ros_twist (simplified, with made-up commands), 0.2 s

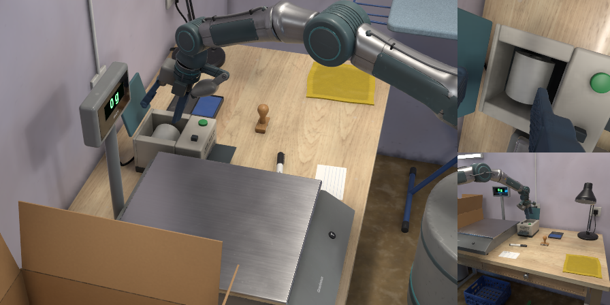R 770 360 151, 20 18 -96, -68 -68 -27, 69. Camera -650 1007 1268, 68 -39 -62, -49 -87 0

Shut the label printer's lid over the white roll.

twist: {linear: {x: 0.085, y: -0.011, z: 0.162}, angular: {x: 0.21, y: -0.59, z: -0.13}}
gripper: {position: 0.066}
